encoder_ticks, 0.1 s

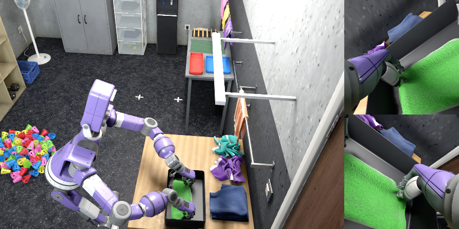R joints 93 40 -85 82 43 -52 56, 631 -181 814, 0 0 -100, 100 3 0, 5, tips 14 33 125, 22 52 126, 5 54 126, -13 48 122. L joints 93 19 -84 76 33 -66 69, 626 27 815, 1 0 -100, -100 -3 -1, 7, tips 15 -33 125, 22 -56 126, 6 -54 127, -12 -47 122. Torso joints 418. Base. Camera 595 -1127 2391, -5 75 -66, 100 9 2
3111,2503,1080,2986,2534,1454,2681,5,14,33,125,22,52,126,5,54,126,-13,48,122,3101,2260,1093,2917,2422,1296,2837,7,15,-33,125,22,-56,126,6,-54,127,-12,-47,122,418,0,0,2048

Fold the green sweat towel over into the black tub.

3113,2496,1071,2967,2535,1468,2678,0,20,75,105,18,28,115,5,40,119,-12,47,121,3097,2252,1092,2895,2421,1307,2831,0,20,-71,106,19,-33,115,5,-39,119,-13,-47,121,419,0,0,2048
